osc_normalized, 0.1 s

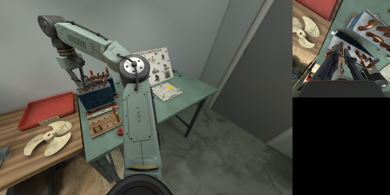R 738 258 213, -1 0 -100, 80 -60 -1, 15. Base. Head -9 39. Camera 241 -13 483, 77 -12 -63, -15 -99 0

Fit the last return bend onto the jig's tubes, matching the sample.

[0.001, -0.001, 0.046, 0.000, -0.001, 0.028, 0.61, 0.000, 0.000, 0.000, 0.000, 0.000]
